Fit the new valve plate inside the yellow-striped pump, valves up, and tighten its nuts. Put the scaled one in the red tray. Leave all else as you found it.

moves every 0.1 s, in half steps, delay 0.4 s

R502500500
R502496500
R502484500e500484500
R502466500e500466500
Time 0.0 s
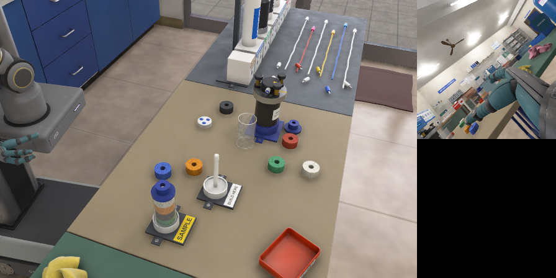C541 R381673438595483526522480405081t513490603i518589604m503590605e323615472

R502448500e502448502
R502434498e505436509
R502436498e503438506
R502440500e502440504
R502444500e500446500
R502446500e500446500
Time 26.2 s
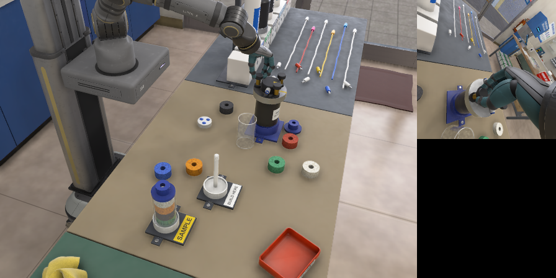C541 R535658502499600498587502550017t513524604i517554605m503553605e440595503

R498500500502454502500
R498500502502480502500
hold
hold
hold
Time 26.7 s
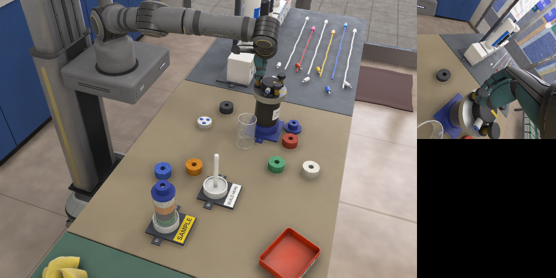C541 R536657502500600499518501598017t515524604i518555606m503552605e461616504

Rt499508498i500494498m500498499
Rt500501500i500499500m500499500
R500500500502506502500t500499500i500501500m500501500
R500500500502512500500t500499500i500502500m500502500
R498500498500530500500t500499500i500503500m500503500
R498500500500552500500t500498500i500503500m500504500
R498500500500584500500t499495500i500505500m500506501e401434449
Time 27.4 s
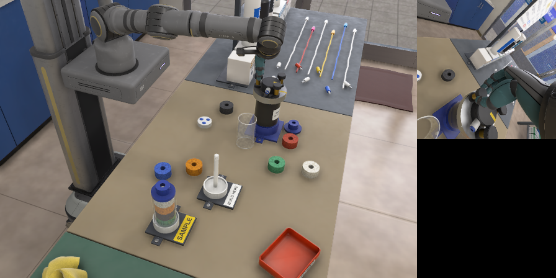C541 R536658502500600499509501600018t514523605i518555605m504553605e465619507

R498498502500608500500
R498498502502624500500m500504500
R498498502502632500500
R498502500502634498500t499500500
R498502500500634500500
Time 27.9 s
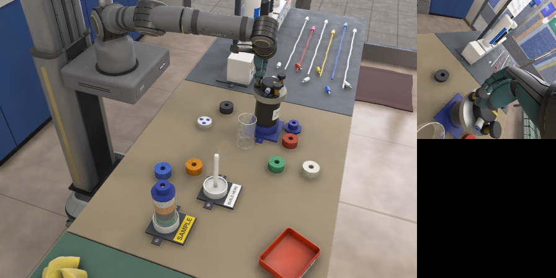C541 R536658502500600499535501594025t514520605i518559606m504557605e455612501

R498504500498632500500
R500502498498632500500
R500496498498628498500
R500496498498626496500
R502494498498626496500
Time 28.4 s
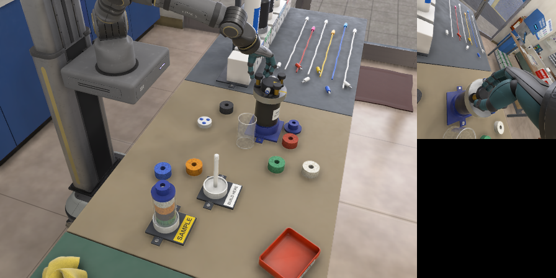C541 R535658502498600500596502528032t513517605i518562606m504561605e438590507

R504494498496630498500
R504494496496632500500
R504496496496634502500e580542525
R502498498496634502500
R502500498496634502500
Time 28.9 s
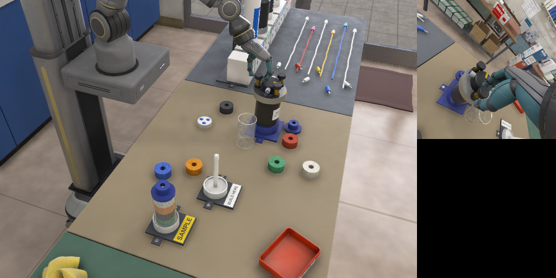C541 R535658503499600502580502440032t513517605i518561606m504561605e444579534

R502502500498634502500
R500502502498632502500
R500502502500618502500
R500502502500598502500
R498500500500564502500
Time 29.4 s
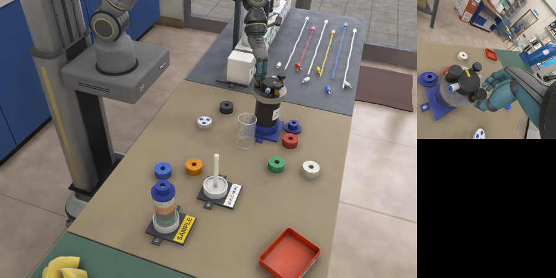C541 R536657502501600501497501400032t513517605i518562606m504561605e459587540

R498500500500534502500
hold
hold
hold
hold
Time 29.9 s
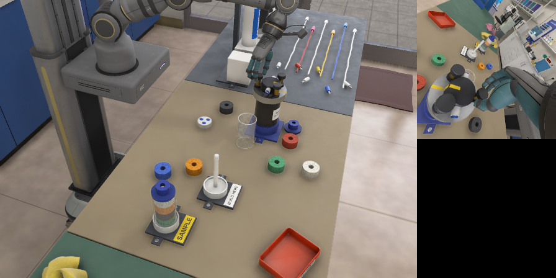C541 R536658502500600500426500433032t513517605i518562606m504561605e477611537

Rt500506500i500495500m500496500
R498500500500498498500i500494500m500495500
Rt500506500i500494500
Rt500505500i500494500m500495500
R500498498500496500500t500503500i500498500m500495500
R500498498500494500500t500500499
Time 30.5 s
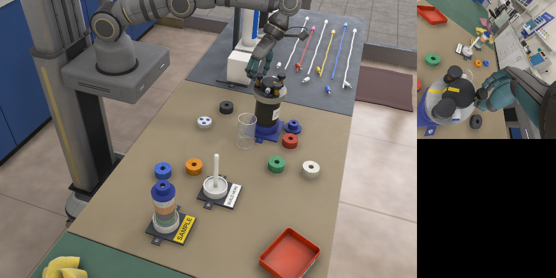C541 R536658502499600500422499437030t513518605i518561606m504561605e478615537

R500500500500486500500t500503499i500496499m499500500
R500500500500472500500t500509498i499493498m500499499
R500498500500438500500t501515496i499489497m500497498
R500498500500406500500e430390514
R498498500500380500500t501512497i500490498
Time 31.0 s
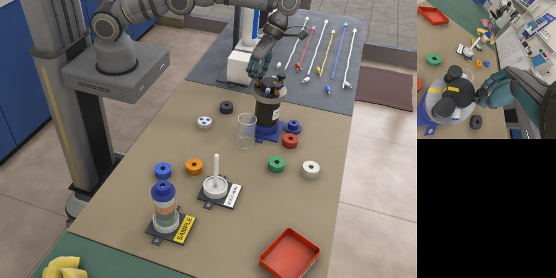C541 R536658502500600500424500436020t513523605i518556606m504554605e477612537

R498498500500368500500t501511497
R498498500500364500500t501513496i500490497
R498500500502362500500t502515496m501496499
R498500500502362500500t502517495i499489496
R498500500502364500500
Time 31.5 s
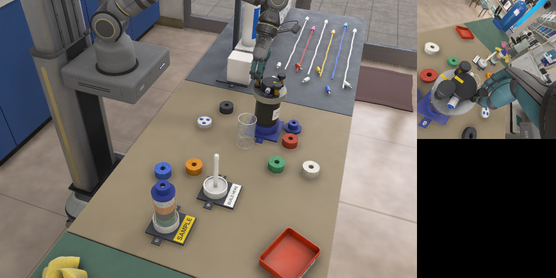C541 R536658502500600500461500408018t512524605i518555606m503554605e468596540

R498500500502370498500
R498500500500378498500
R500502500500382498500
R500502498500384500500
R502500498502380500500e469550362
